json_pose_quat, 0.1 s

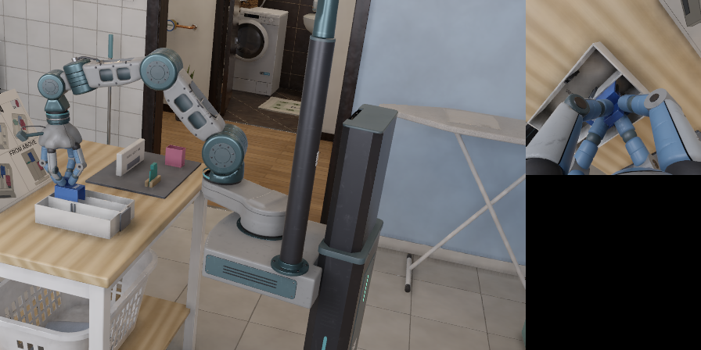R 629 86 108, -11 -1 -99, 12 -99 -1, 9, tips 0 -13 157, 22 0 158, 0 15 157, -22 0 158. Base. Camera -381 1388 797, 30 -88 -36, -93 -36 11
{"arm": {"position": [0.629, 0.086, 0.108], "rotation": [0.000, -0.997, -0.058, 0.053], "gripper": 0.009, "thumb": [0.000, -0.013, 0.157], "index": [0.022, 0.000, 0.158], "middle": [0.000, 0.015, 0.157], "ring": [-0.022, 0.000, 0.158]}, "base": [0.000, 0.000, 0.000]}

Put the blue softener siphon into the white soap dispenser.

{"arm": {"position": [0.629, 0.086, 0.103], "gripper": 0.000, "thumb": [0.000, -0.010, 0.157], "index": [0.018, 0.001, 0.157], "middle": [-0.001, 0.010, 0.155], "ring": [-0.016, 0.001, 0.155]}}
